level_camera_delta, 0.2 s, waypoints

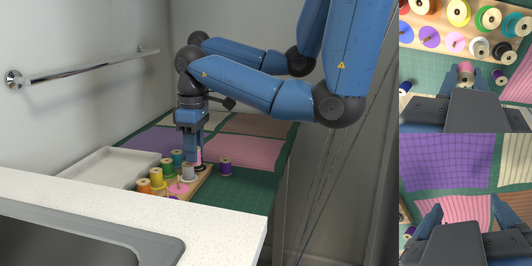R -5 324 1115, 0 100 0, 27 0 96, 94. L -22 334 759, 0 100 0, 36 -1 93, 31. Base. Camera 437, -1 35 94, 100 3 0

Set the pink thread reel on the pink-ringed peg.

R500500500 L472501487500500501496 B500500500
